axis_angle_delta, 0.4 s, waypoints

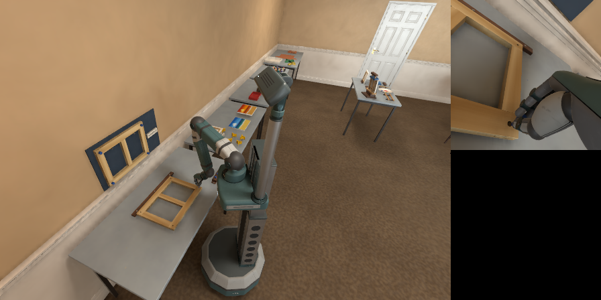R 288 -253 64, 0 0 -100, 64 -77 0, 4, tips 15 37 124, 21 52 124, 3 60 126. Base. Camera 206 870 1268, -8 -79 -61, -100 7 4

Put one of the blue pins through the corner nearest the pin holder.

position: 0.4 0.1 -0.2; rotation: -0.05 0.05 1.00 0.5; gripper: 0.0; thumb: 0.2 1.8 -0.7; index: -0.1 -0.7 -0.3; middle: 0.2 -1.3 -0.6
base: 0.0 0.0 0.0
